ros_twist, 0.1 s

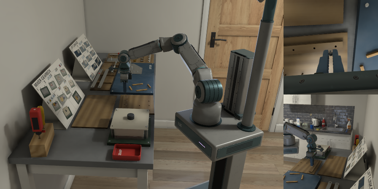R 298 -544 71, 0 0 -100, -43 -90 0, 8. Base. Camera 901 1014 842, -38 -82 -44, -91 42 1

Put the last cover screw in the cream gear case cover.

twist: {linear: {x: 0.118, y: 0.204, z: 0.050}, angular: {x: 0.00, y: 0.00, z: 0.00}}
gripper: {position: 0.000}
cmd_vel: {linear: {x: 0.000, y: 0.000}, angular: {z: 0.00}}
